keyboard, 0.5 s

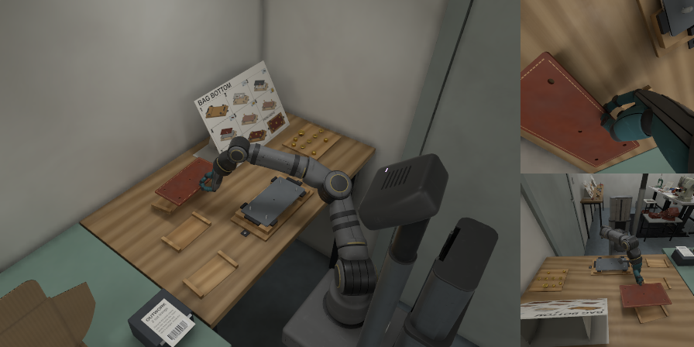R -199 901 1013, -88 32 34, 17 90 -40, 0, tips 20 53 95, 23 61 105, 5 29 66. Base. Camera 1006, 1 65 76, 100 -1 0

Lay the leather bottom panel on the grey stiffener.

> d109 r3 s16 k1 e2 l1
